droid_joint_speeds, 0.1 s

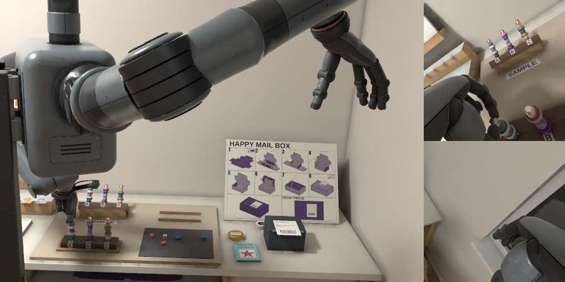R joints 7 106 18 101 -80 75 -162, 498 -346 607, 0 0 -100, 100 0 0, 96, tips 17 -13 122, 29 106 123, 6 107 125, -18 107 121. L joints -58 58 -37 128 -29 -78 148, 98 364 98, 1 -1 -100, -11 -99 0, 1, tips 17 -33 107, 25 -57 109, 6 -44 64, -13 -42 57. Torso joints 832. Base. Camera -92 -1062 782, 40 87 -28, 91 -40 5

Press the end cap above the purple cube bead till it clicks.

[0.00, 0.00, 0.00, 0.00, 0.00, 0.00, 0.00, 0.00, 0.000, 0.000, 0.000, 0.000, 0.000, 0.000, 0.000, 0.000, 0.000, 0.000, 0.000, 0.000, 0.00, 0.00, 0.00, 0.00, 0.00, 0.00, 0.00, 0.96, 0.000, 0.000, 0.000, 0.000, 0.000, 0.000, 0.000, 0.000, 0.000, 0.000, 0.000, 0.000, 0.000, 0.000, 0.000, 0.00]
